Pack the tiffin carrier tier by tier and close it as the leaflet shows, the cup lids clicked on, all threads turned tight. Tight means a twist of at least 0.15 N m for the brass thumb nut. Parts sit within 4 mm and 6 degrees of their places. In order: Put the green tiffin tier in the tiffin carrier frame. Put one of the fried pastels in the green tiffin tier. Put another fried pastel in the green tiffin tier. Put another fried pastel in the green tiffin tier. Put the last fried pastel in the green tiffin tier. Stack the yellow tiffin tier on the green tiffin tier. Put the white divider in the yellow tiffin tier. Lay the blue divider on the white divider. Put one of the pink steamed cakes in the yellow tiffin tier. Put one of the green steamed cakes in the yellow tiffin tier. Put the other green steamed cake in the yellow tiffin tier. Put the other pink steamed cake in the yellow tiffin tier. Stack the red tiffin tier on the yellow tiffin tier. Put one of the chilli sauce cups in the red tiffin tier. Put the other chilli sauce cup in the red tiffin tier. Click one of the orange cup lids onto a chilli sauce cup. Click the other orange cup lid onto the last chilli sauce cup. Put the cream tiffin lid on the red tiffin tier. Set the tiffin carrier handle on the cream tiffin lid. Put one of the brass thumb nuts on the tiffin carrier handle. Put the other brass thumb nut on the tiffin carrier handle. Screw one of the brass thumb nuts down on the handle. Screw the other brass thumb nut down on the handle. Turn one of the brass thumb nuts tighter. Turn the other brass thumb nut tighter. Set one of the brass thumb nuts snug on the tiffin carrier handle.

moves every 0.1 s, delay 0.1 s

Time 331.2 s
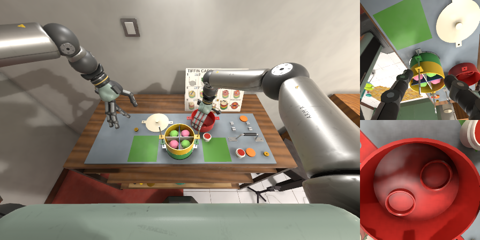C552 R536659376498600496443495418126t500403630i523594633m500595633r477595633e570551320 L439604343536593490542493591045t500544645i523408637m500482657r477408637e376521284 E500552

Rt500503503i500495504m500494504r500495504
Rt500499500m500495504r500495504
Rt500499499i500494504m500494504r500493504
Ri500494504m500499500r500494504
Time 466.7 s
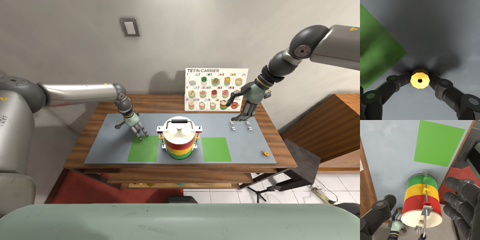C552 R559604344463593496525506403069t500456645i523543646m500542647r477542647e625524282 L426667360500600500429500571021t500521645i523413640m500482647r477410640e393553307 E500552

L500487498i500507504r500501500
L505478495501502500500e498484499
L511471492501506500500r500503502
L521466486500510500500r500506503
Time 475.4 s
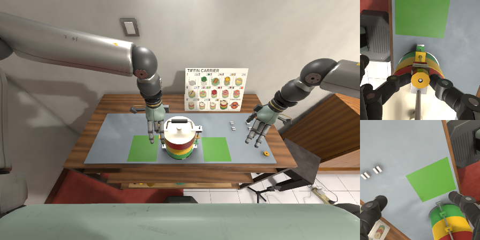C552 R586626333477597499461490408087t500444645i523599632m500548647r477602629e635536270 L474616331500600499499501600021t500521645i523422645m500482646r477422645e409517308 E500552

R541534482496529491500t500509500m500489500
R540533482497529492500t500509500m500490500e508521484
R540534482498530492500t500509500m500495500
R538532483498528493500t500509500m500495500
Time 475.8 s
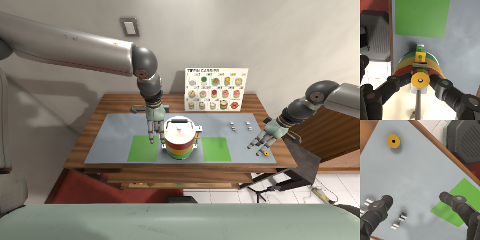C552 R605642326489599500424491436065t500452645i523599632m500535647r477602629e639545262 L474617331500600499499501600021t500521645i523422645m500482646r477422645e409517308 E500552

R533527486499524494500t500509500
R525521488499519495500t500510500m500498500
R516513492500513496500t500503500i500503497m500494499
R509507495500507497500t500513497i500501499m500478493r500497503
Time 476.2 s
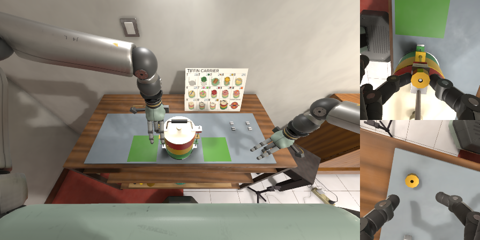C552 R620655320498600500405498468051t500462645i523599632m500530647r477602629e641550257 L474617331499600499499501600021t500521645i523422645m500482646r477422645e409517308 E500552

Rt500502500i500503497m500501500r500501500
Rt500503500
Rm500512503r500501499
hold
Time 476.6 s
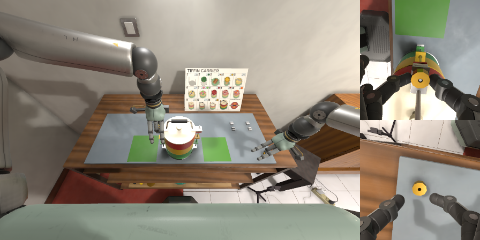C552 R622657319500600499403500474039t500468645i523598633m500525646r477603629e641551257 L474617331499600499499501600021t500521645i523422645m500482646r477422645e409517308 E500552

R499501499
R499504500r500503498e499505503 Le501502501
R499510501e498507505
R499515500r500502498
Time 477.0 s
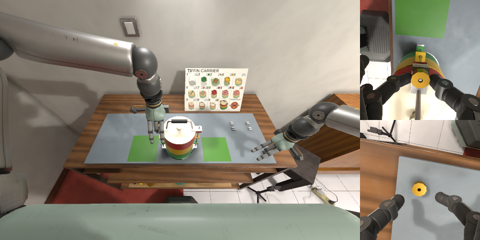C552 R622658319500600500404500474044t500468645i523598633m500530647r477601631e641552257 L474617331499600499499501600021t500521645i523422645m500482646r477422645e409517308 E500552

R499516500501500500500
R499513499
R499509499
R499507499
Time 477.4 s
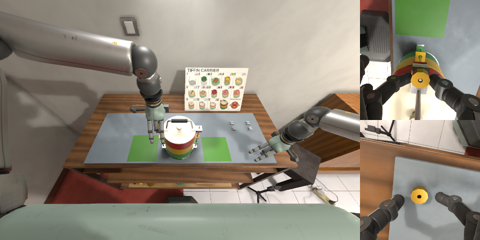C552 R622664320500600500404500474044t500468645i523598633m500530647r477603629e641553259 L474616331500600499499501600021t500521645i523422645m500482646r477422645e409517308 E500552

R499505499
hold
hold
hold
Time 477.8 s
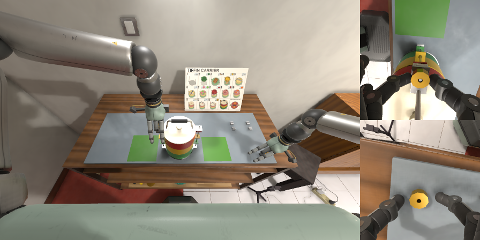C552 R622666320500600500404500474044t500468645i523598633m500530647r477603629e640553260 L474616331500600499499501600021t500521645i523422645m500482646r477422645e409517308 E500552

Rt500503500i500504496m500497500
Rt500505500m500495500
hold
Rt500505500m500495500
Rt500505500m500495500
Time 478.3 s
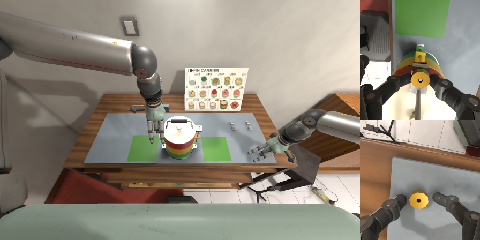C552 R622666320500600500404500474036t500472645i523598633m500525647r477603629e640553260 L474616331500600499499501600021t500521645i523422645m500482646r477422645e409517308 E500552

Rt500505500m500495500
Rt500505500m500495500
Rt500505500m500495500
Rt500505500m500495500
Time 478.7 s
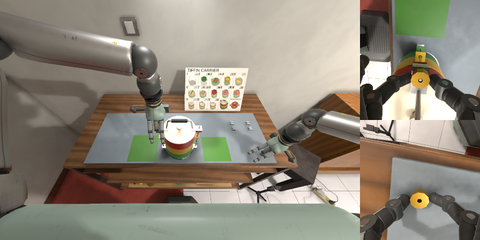C552 R622666320500600500404500474025t500477645i523598633m500520647r477603629e640553260 L474616331500600499499501600021t500521645i523422645m500482646r477422645e409517308 E500552

Rt500501499m500497499r500499501
Rt500504498i500502498m500492497r500496504
Rt500506498i500498502m500490496r500494505
Ri500495504r500494505
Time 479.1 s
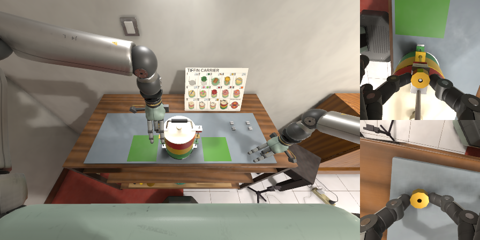C552 R622666320500600500404500474023t500478645i523597634m500519646r477601630e640553260 L474616331500600499499501600021t500521645i523422645m500482646r477422645e409517308 E500552

Rt500507498i500495504r500494505
Ri500495504m500491497r500494505
Ri500496503r500494505
Ri500497502r500494504
